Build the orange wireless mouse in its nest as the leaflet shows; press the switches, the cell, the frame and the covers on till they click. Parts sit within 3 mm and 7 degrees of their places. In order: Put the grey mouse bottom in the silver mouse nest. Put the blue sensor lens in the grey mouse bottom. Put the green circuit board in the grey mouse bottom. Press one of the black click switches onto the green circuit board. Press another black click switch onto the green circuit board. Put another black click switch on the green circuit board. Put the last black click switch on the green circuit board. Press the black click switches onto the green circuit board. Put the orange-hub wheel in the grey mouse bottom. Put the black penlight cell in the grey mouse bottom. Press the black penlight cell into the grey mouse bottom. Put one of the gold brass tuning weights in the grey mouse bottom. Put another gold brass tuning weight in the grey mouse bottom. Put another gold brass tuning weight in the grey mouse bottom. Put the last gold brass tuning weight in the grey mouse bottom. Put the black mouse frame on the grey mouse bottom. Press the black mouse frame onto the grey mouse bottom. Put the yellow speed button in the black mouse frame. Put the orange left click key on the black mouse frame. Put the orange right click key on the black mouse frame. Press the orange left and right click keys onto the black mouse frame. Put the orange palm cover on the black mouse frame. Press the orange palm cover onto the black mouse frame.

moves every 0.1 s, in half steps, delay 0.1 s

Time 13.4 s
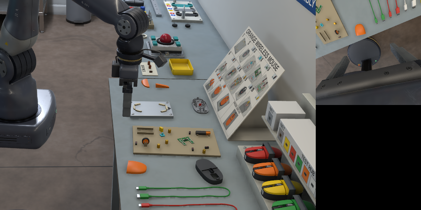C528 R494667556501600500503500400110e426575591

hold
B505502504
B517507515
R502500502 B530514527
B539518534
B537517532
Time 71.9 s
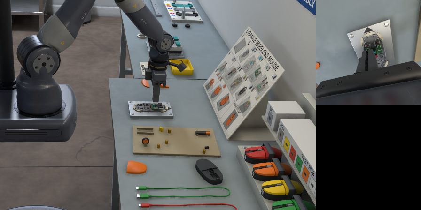C528 R516718663500600500512500401004e472591640

R498510498
R500508498
R500504498
hold
hold
R498502498500498500510
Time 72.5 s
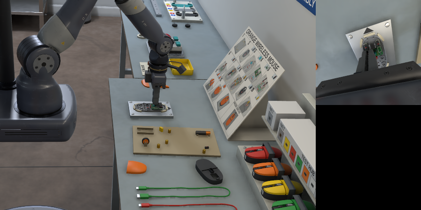C528 R516719663500600500512500401004e473592640

R498502498500498500508
R498502498500500500500
hold
R498496494
R498488494
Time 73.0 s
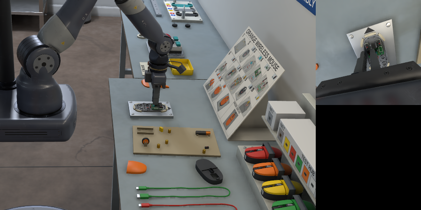C528 R516719663500600500512500401012e473592640

R504476492
R512466484500500500503
R524464466500498500500
R536468444
R546472428500496500500
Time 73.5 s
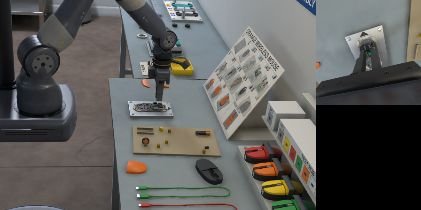C528 R521712655500600500513500401015e471589634

R556476416500496500500
R560482410500496500500
R560486410500496500500
R560488408498496500500
R560492408498494500500
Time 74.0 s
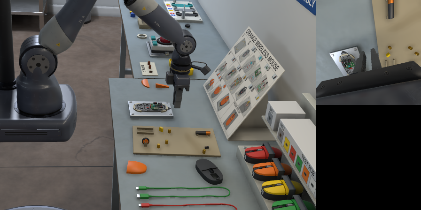C528 R537707632500600500517501401015e477591622

R560496410
R560498410500496498500
R560502412500496498500
R556508416500496500500
R550512424498496500500
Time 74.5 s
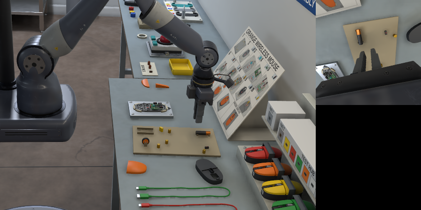C528 R553707608500600501522501402015e487599610

R540518438
R526520460
R512522478
R504518492500498498500
R500508498
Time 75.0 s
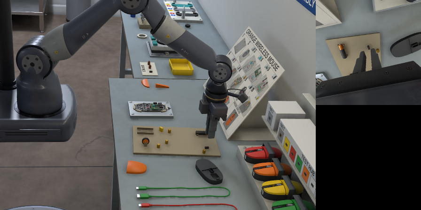C528 R560712598500600500523500403015e492605606

R498500500500500500500
hold
hold
R494512500
R490524500500502500500
R490530500
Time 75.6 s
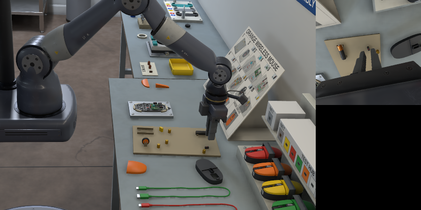C528 R560715598500600500523500403015e493607605

R496530500
R498526500
R498518500
R498512500
R498508500
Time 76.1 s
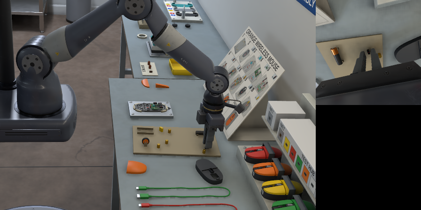C528 R559721598500600500522500403015e495609605

hold
hold
hold
R498498498500500500485
hold
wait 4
